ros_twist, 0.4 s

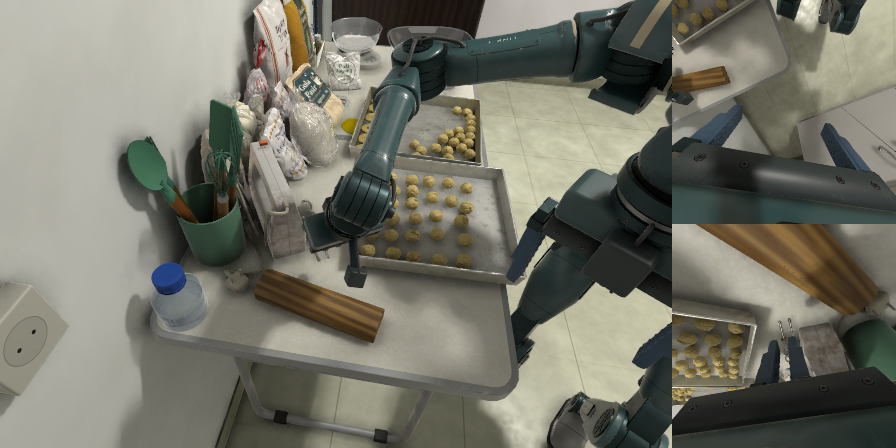R 464 -433 803, -16 -43 -89, 93 -36 0, 13. L 472 -92 1009, 0 0 -100, 0 100 0, 110. Camera 771 -106 1323, -48 -49 -73, -73 69 1

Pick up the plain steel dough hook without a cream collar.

right_twist: {linear: {x: 0.022, y: -0.023, z: -0.027}, angular: {x: -0.02, y: 0.01, z: -0.02}}
right_gripper: {position: 0.013}
left_twist: {linear: {x: 0.000, y: 0.000, z: 0.000}, angular: {x: 0.00, y: 0.00, z: 0.00}}
left_gripper: {position: 0.110}
